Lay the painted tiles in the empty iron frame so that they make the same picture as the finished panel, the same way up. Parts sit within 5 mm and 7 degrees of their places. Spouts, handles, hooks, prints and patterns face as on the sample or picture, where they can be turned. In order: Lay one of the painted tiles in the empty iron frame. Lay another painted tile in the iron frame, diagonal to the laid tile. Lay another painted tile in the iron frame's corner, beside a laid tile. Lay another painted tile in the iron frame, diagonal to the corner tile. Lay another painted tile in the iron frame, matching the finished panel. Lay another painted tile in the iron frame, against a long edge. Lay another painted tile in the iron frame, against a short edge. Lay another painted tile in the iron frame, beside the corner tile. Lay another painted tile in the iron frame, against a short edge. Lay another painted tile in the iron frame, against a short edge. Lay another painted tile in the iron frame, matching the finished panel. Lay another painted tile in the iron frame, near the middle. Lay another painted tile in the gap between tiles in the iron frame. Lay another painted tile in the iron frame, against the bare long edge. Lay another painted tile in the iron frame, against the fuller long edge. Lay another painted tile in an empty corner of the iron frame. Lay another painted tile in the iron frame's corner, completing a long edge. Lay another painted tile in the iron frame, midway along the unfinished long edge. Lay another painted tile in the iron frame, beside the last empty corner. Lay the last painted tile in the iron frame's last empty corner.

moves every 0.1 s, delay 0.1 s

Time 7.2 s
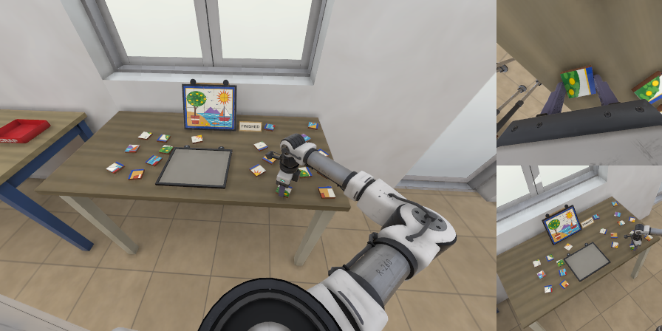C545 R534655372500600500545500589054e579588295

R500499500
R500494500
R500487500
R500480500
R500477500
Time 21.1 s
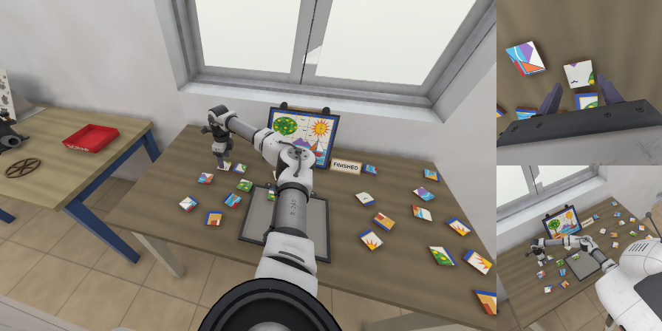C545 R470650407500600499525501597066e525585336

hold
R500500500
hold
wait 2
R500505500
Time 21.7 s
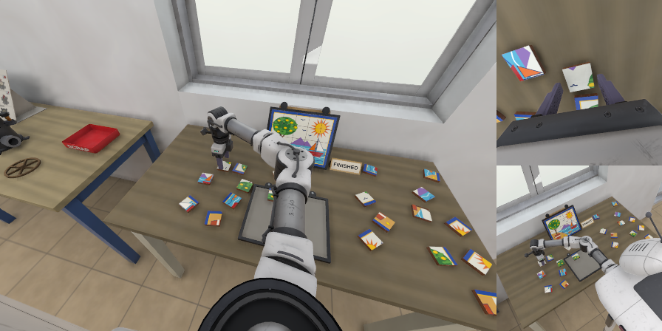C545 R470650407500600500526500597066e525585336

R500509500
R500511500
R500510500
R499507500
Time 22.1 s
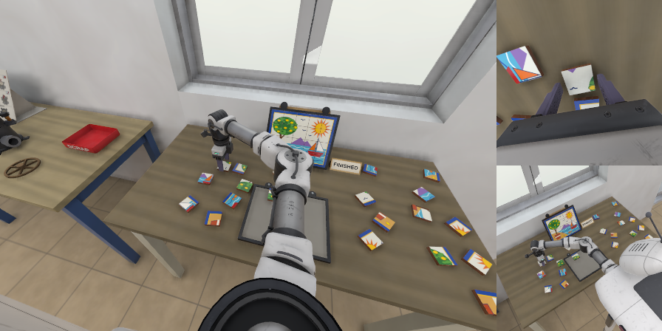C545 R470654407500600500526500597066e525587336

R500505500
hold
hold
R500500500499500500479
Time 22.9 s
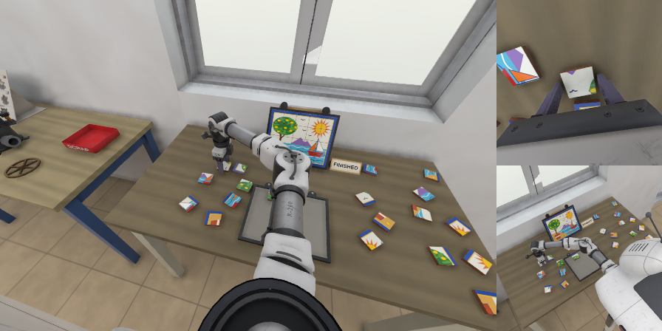C545 R470656407500600499526501597062e525587336

hold
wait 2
R499491500
R500483500500499500500
R505476496501496500500
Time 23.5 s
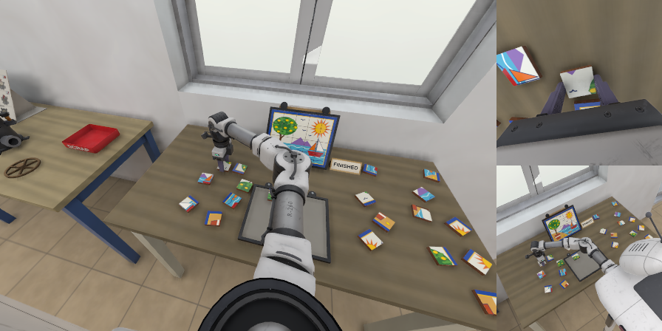C545 R469653407500600499526501597054e525586336

R512476489500492500500
R522480480500485500500
R531486471500479500500
R539493465500474500500
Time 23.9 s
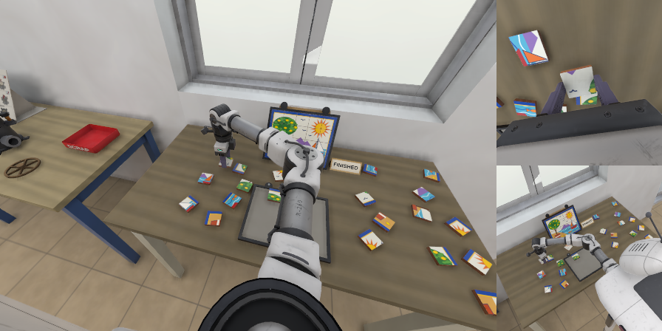C545 R476645401500600501510499599054e538582332

R541497463499472500500
R542500462499471499500e547503470
R542501461499471499500
R542501461499471500500
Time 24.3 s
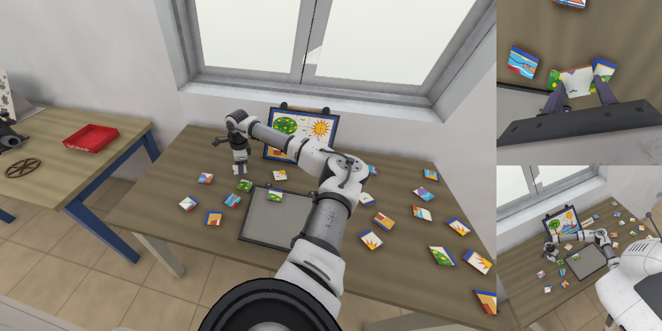C545 R490643388500600501475499597054e554581323

R542501461499471500500
R542501462499471499500
R542502462499471499500
R542504461499471500500
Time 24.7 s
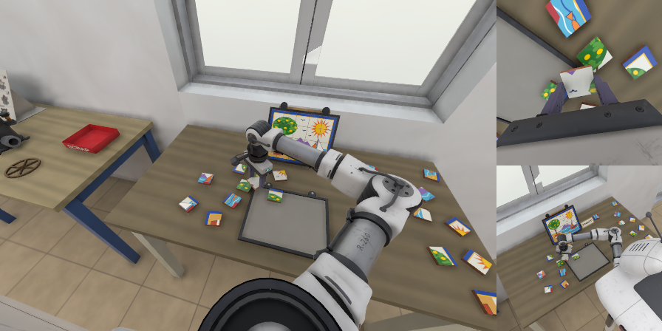C545 R510644370500600500434500575054e574581303

R542507461500471500500
R540508463500472500500
R537508467499475499500e520503456
R529507474499480499500e514502465
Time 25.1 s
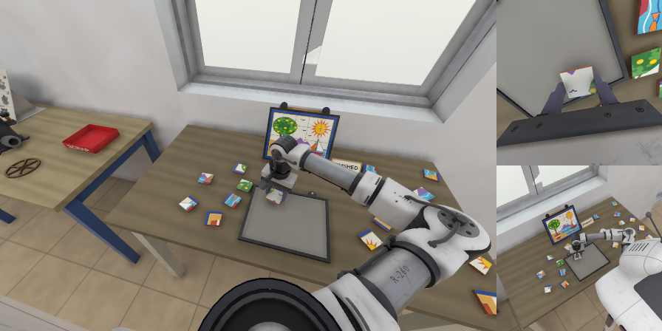C545 R525646356500600501412499547054e584581287

R520507481499485500500
R511505489500492500500
R505503496500497500500
hold
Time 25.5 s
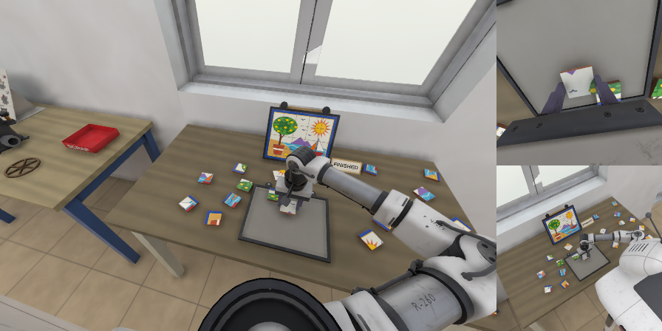C545 R534648348500600500404500526054e588581276

hold
R500500500
hold
hold
R499503499499500500500
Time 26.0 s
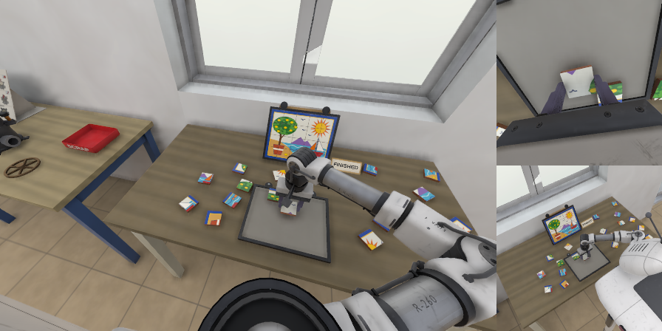C545 R534649347500600500403500526054e588581276

R498505499
R498506500
R499505500
R500504501
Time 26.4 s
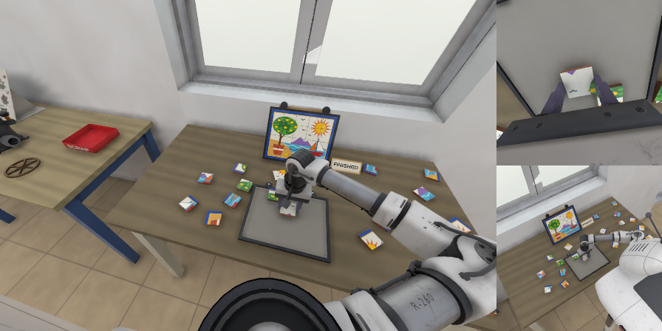C545 R534651347500600499403500526054e588582276

R501503502
R501504502
R500505500
R500504500
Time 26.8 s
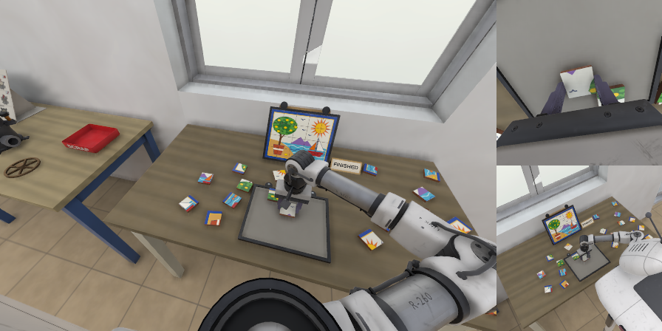C545 R534653348500600499403500526054e588582277

R500503500500500500512
hold
hold
hold
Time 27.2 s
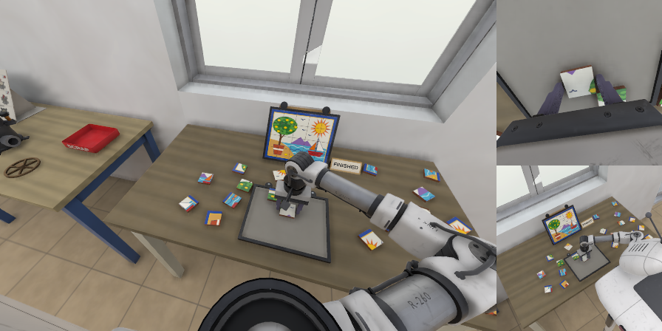C545 R534654348500600499403500526066e588583277

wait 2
R500494500
R499488501
R496484505501500500500
R491484511501501500500
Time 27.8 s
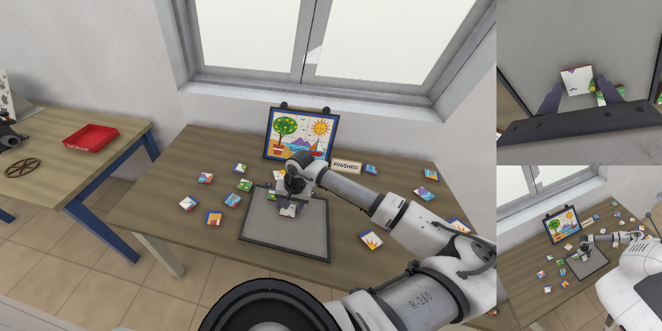C545 R534651348500600499403500526066e588582277

R482487521
R474491531500502500500
R468495537500502500500
R466498539500503500500
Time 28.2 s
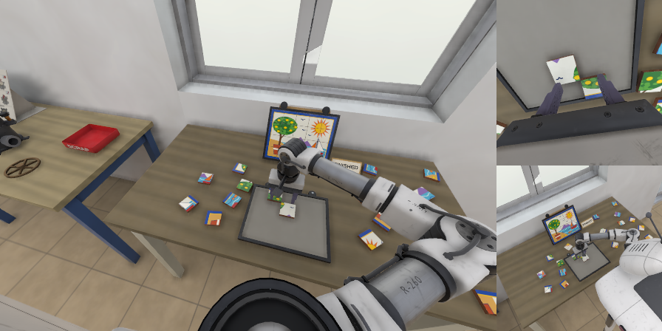C545 R525646358500600500404500528066e582579291

R466499540e472504545
R466500541500502501500e470507542
R466501541500502501500
R466503541501503500500
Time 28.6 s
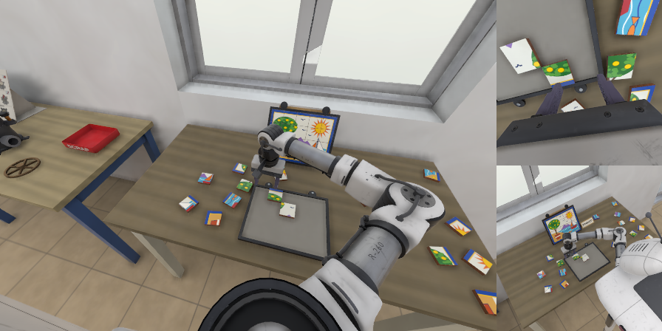C545 R511646375500600499405500531066e569581310

R466504540
R467505540501502500500
R468506539501502500500
R470507536501502500500
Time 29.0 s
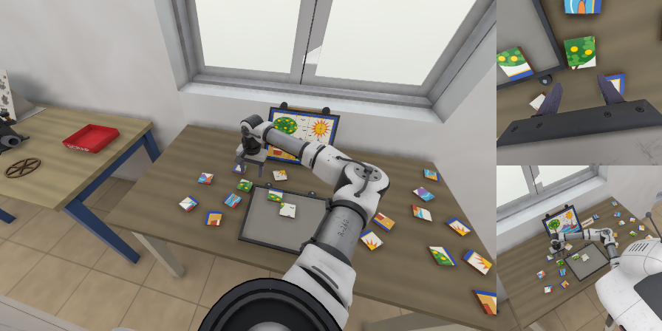C545 R499647389500600499406500534066e557582321

R476508529501502500500
R484507521
R492505511
R497503505
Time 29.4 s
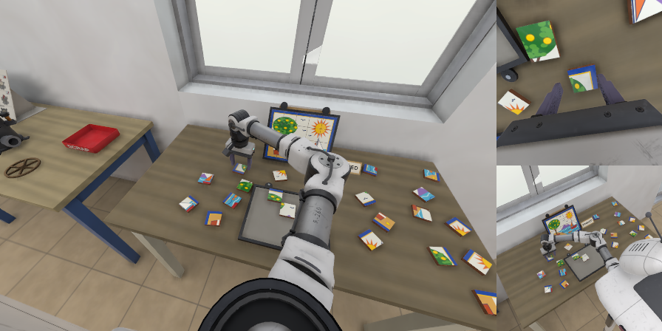C545 R489650401500600500407500536066e543583330

hold
R500501500500500500500
hold
R500500500
hold
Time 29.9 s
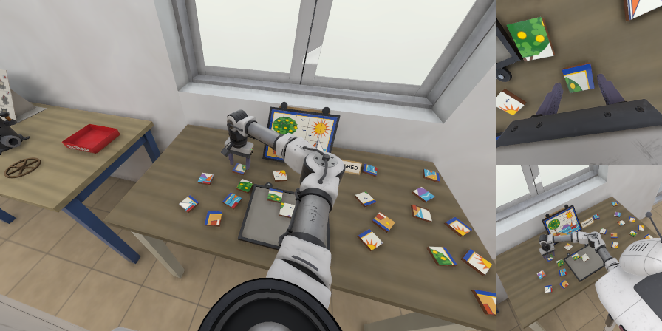C545 R488651403500600500407500536066e541584331

hold
R500503500
R500507499
R500510499
R500510500
R500507500
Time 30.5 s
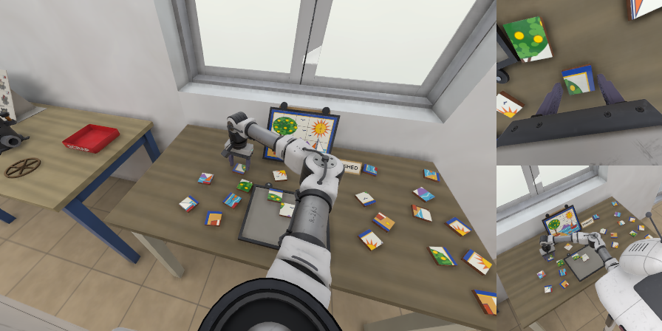C545 R488653403500600500407500536066e541585330

R500505500
hold
hold
R500500500500500500479
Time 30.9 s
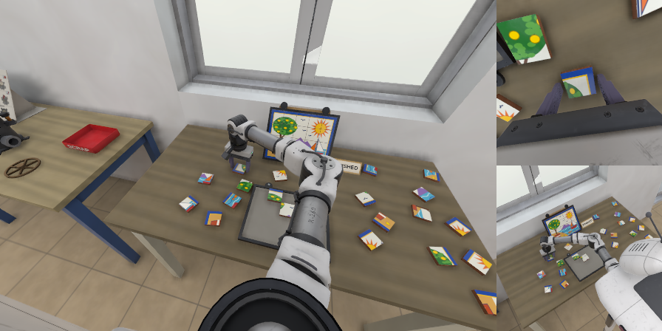C545 R488656403500600500407500536066e541586330

hold
hold
hold
hold
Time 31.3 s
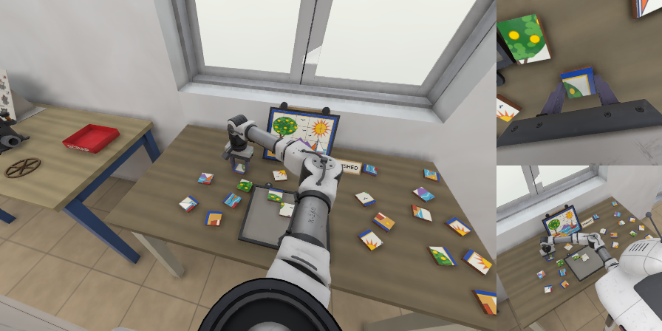C545 R488656403500600500407500536054e541586330

hold
R500493500
R500486500500501500500
R502480497500504500500
R505479493500508500500
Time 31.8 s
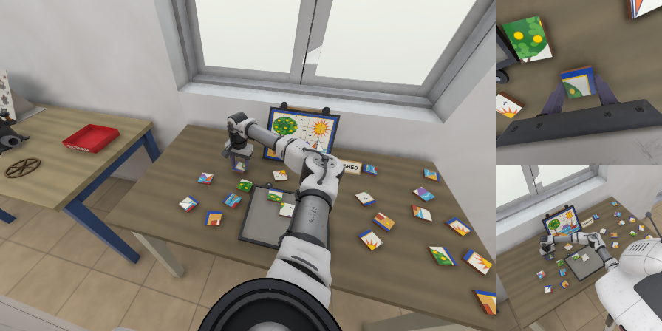C545 R488651402500600500408500538054e542584330

R509482487500516500500
R512488481500524500500
R515494477500528500500e526500484
R517498475500530501500e526505483
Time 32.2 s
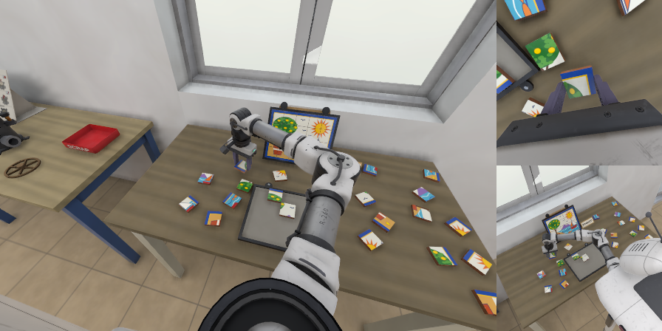C545 R493645395500600501423500564054e550581326

R517500474499531501500e525505482
R516500475499531500500e523501482
R516502474499531500500
R517502475500531500500
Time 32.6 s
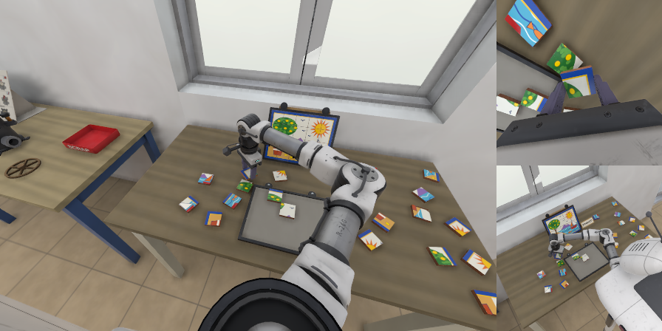C545 R499646384500600500459500591054e561583318

R517503475500531500500
R516504475500530500500
R515506476499529500500
R514506478499527500500
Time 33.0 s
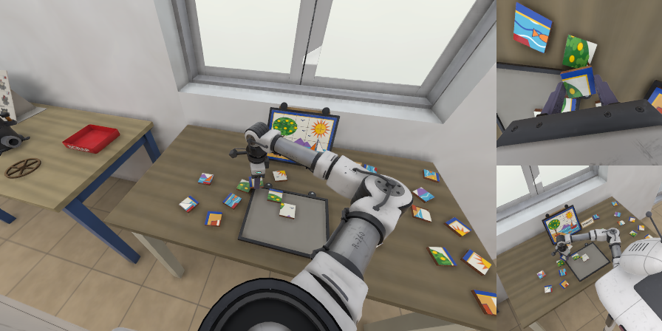C545 R505647375500600501496499600054e567584311

R512506482500522500500
R509506487500516500500
R504504493500509500500
R502502498
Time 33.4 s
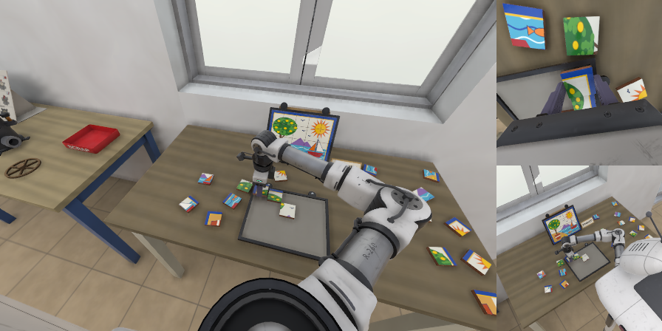C545 R510650369500600500524500597054e573585305

R500501500
hold
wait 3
R499501500
R499503500
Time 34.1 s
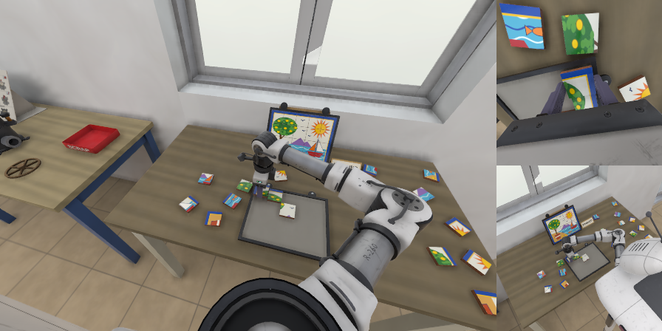C545 R510650368500600500525500597054e573586304

R499504500
R500505500
R501504499
R502503499
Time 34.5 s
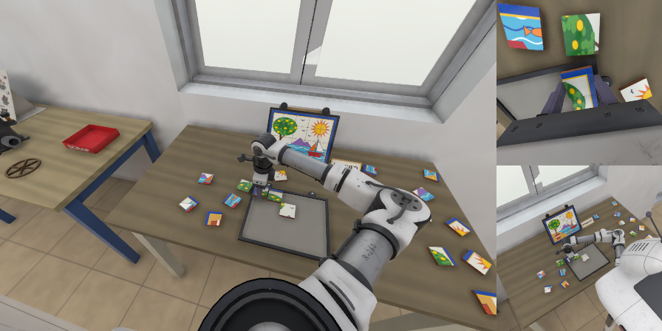C545 R510652368500600500525500597054e573587304

R501504499
R501505499
R501504500
R501503501500500500512
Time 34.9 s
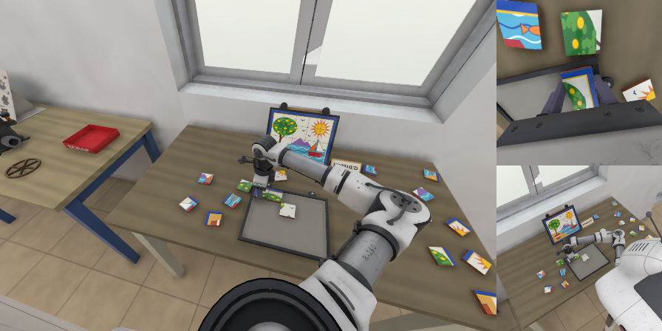C545 R510654368500600500525500597054e573587304

R500501501
hold
hold
hold
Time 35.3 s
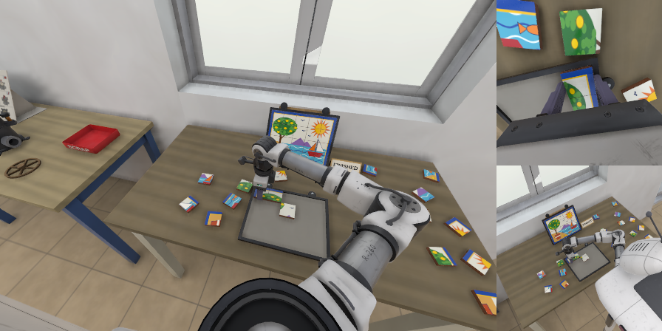C545 R510654368500600500525500597055e573588304

hold
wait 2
R500496500
R499492501
R494488503500502500500
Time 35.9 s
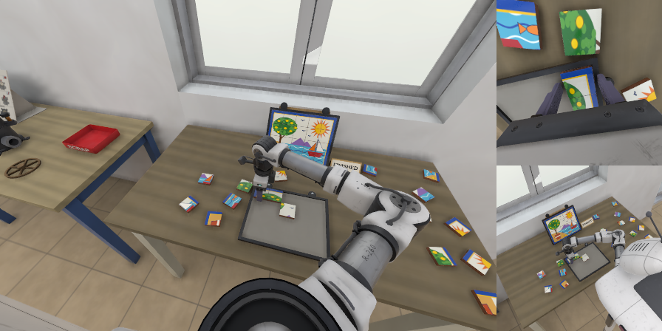C545 R510654368500600500525500597066e573587304

R487488507500504500500
R474491515500507500500
R464496521500510500500
R466502519500509500500
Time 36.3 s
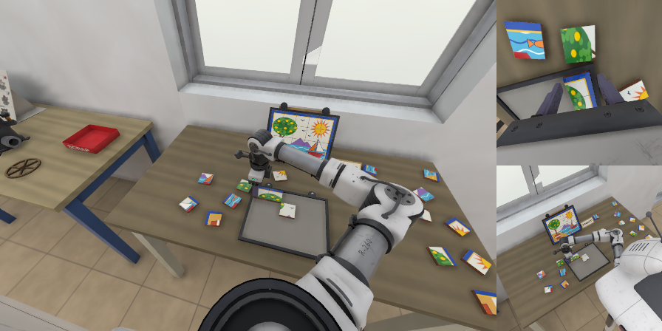C545 R505649372500600500531500595066e569585309

R475505514500507500500
R487505508
R494504503e496507503
R499503501e500507499
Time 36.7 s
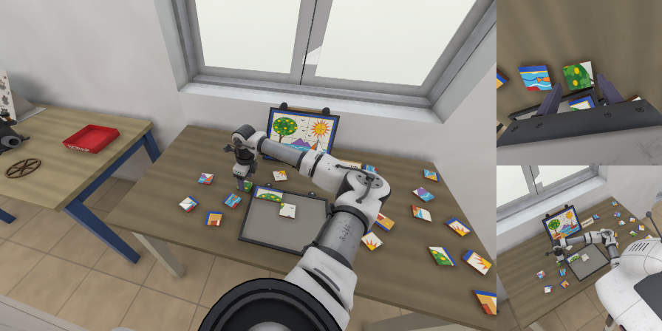C545 R494651378500600500540500591066e561586318

R500501500500501501500e501502499
Re501500499
R500500500500500500500
R500500500
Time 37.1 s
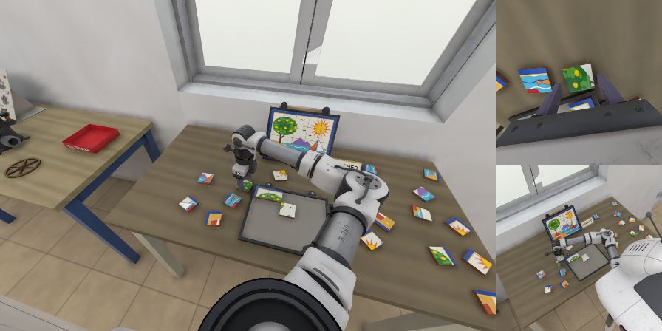C545 R494651378500600500541500591066e561587317

hold
hold
hold
R500504500
R500507501
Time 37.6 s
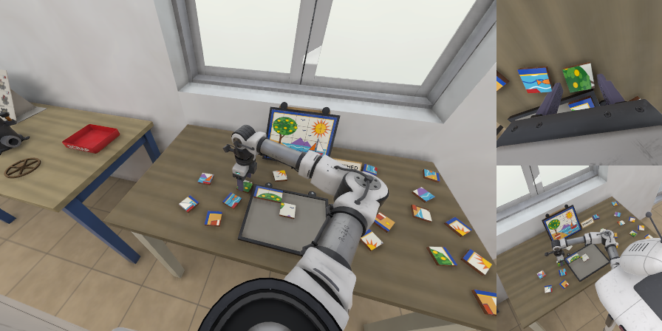C545 R494651378500600500541500591066e560588317

R500509501
R500509500
R500507500
R500504500
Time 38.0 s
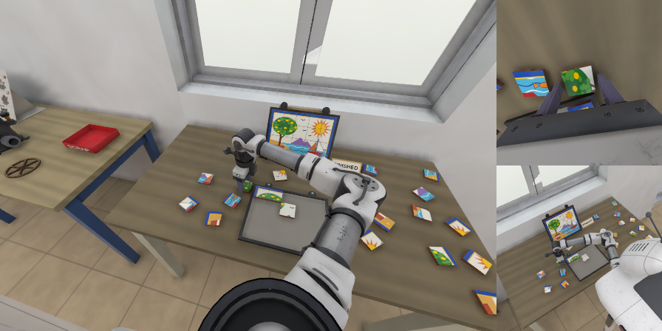C545 R494655378500600500541500591066e560589317

R500502500
hold
hold
R500500500500500500479
hold
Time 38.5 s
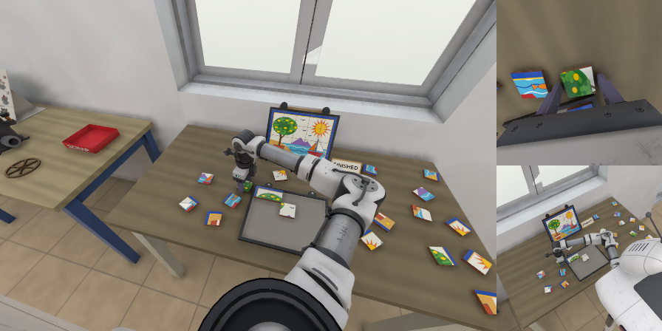C545 R494655378500600500541500591066e560589317

hold
hold
hold
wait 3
R500493500
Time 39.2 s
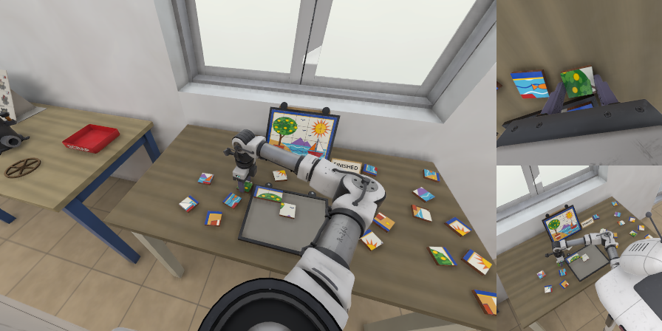C545 R494655378500600500541500591054e560589317

R500486500500501500500
R501481499500504500500
R503481496500509500500
R506483494500519500500
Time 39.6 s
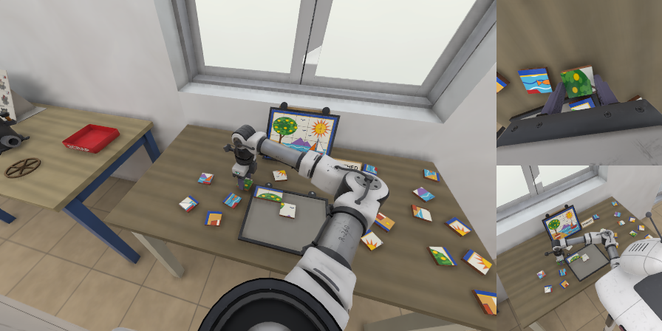C545 R494650378500600500544500590054e561587317

R508488492500527500500
R509494490500532500500
R511498489500535500500
R511500488500536500500
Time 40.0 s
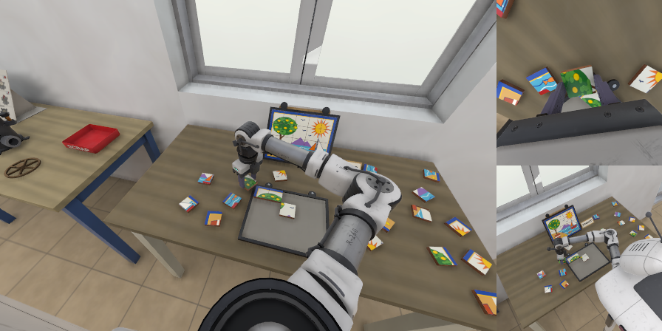C545 R497645374500600500575500566054e564585314

R511501488500536500500
R511500489500535500500
R511500489500535500500e510506488
R511500489500536500500e510509487
